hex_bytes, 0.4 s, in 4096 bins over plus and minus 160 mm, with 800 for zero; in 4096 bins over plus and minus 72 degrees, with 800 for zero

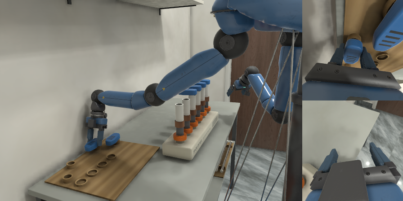R 536 396 1528, -14 71 69, 98 0 19, 94. L -298 497 1074, -13 95 -30, 91 0 -40, 45. Base. Camera 542, -1 27 96, 100 5 0

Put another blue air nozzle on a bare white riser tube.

8008008008008008000007D47FF77B8008008009F2800800800
